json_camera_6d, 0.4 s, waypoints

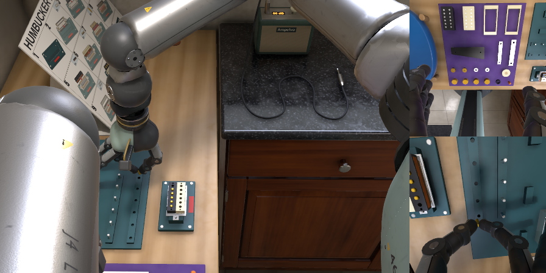R -140 65 908, -5 66 75, -100 -4 -3, 1, tips 0 -10 145, 23 96 135, 0 9 147, -23 96 135. L -153 195 514, 1 66 75, 10 -75 66, 126, tips 0 76 145, 23 -74 147, 0 -74 147, -23 -74 147. Base. Camera 769, 0 -66 -75
{"right": {"position": [-0.140, 0.065, 0.908], "rotation": [-0.013, 0.752, -0.658, -0.999, -0.042, -0.027], "gripper": 0.001, "thumb": [0.000, -0.010, 0.145], "index": [0.023, 0.096, 0.135], "middle": [0.000, 0.009, 0.147], "ring": [-0.023, 0.096, 0.135]}, "left": {"position": [-0.153, 0.195, 0.514], "rotation": [-0.995, -0.067, 0.069, 0.096, -0.745, 0.660], "gripper": 0.126, "thumb": [0.000, 0.076, 0.145], "index": [0.023, -0.074, 0.147], "middle": [0.000, -0.074, 0.147], "ring": [-0.023, -0.074, 0.147]}, "base": [0.000, 0.000, 0.000]}

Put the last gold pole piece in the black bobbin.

{"right": {"position": [-0.100, 0.075, 0.870], "rotation": [-0.004, 0.752, -0.659, -0.999, -0.035, -0.033], "gripper": 0.000, "thumb": [0.000, -0.004, 0.143], "index": [0.023, 0.091, 0.138], "middle": [0.000, 0.001, 0.144], "ring": [-0.023, 0.095, 0.136]}, "left": {"position": [-0.153, 0.195, 0.513], "rotation": [-0.995, -0.068, 0.068, 0.096, -0.746, 0.659], "gripper": 0.126, "thumb": [0.000, 0.076, 0.145], "index": [0.023, -0.074, 0.147], "middle": [0.000, -0.074, 0.147], "ring": [-0.023, -0.074, 0.147]}, "base": [0.000, 0.000, 0.000]}
